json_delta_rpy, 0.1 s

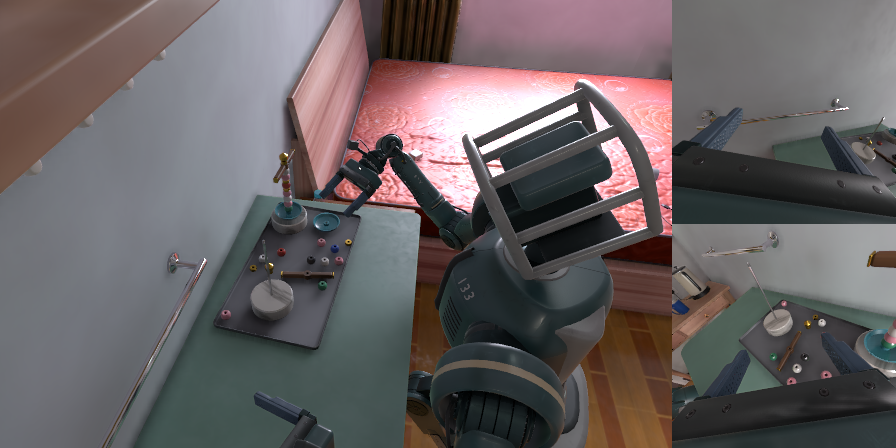R 478 -294 978, 45 76 -47, 82 -56 -11, 100. L 367 394 1157, 98 -16 -14, -19 -97 -16, 110. Base. Camera 151 594 1769, 26 -69 -68, -94 -34 0

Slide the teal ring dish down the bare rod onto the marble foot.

{"right": {"position": {"x": 8.9, "y": -14.8, "z": -15.6}, "rotation": {"roll": -1.6, "pitch": 0.4, "yaw": -0.3}}}
